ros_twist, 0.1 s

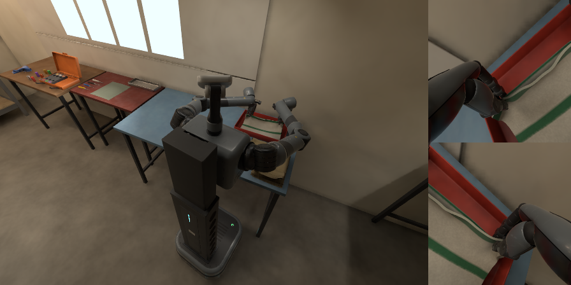R 745 -117 87, -17 -4 -99, 95 24 -17, 1, tips 15 35 123, 24 51 125, 6 54 125, -13 48 121. L 714 100 84, -18 -1 -98, -98 -4 18, 2, tips 16 -32 124, 24 -50 125, 6 -50 126, -13 -48 121. Base. Camera -455 -331 965, 60 39 -70, 56 -83 1

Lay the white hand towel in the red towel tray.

right_twist: {linear: {x: 0.035, y: 0.005, z: -0.051}, angular: {x: -0.03, y: 0.04, z: 0.00}}
right_gripper: {position: 0.000}
right_thumb: {thumb_x: 0.000, thumb_y: 0.000, thumb_z: 0.000}
right_index: {index_x: 0.000, index_y: 0.000, index_z: 0.000}
right_middle: {middle_x: 0.000, middle_y: 0.000, middle_z: 0.000}
right_ring: {ring_x: 0.000, ring_y: 0.000, ring_z: 0.000}
left_twist: {linear: {x: 0.036, y: 0.003, z: -0.051}, angular: {x: 0.01, y: 0.03, z: 0.00}}
left_gripper: {position: 0.000}
left_thumb: {thumb_x: 0.000, thumb_y: 0.000, thumb_z: 0.000}
left_index: {index_x: 0.000, index_y: 0.000, index_z: 0.000}
left_middle: {middle_x: 0.000, middle_y: 0.000, middle_z: 0.000}
left_ring: {ring_x: 0.000, ring_y: 0.000, ring_z: 0.000}
cmd_vel: {linear: {x: 0.000, y: 0.000}, angular: {z: 0.00}}
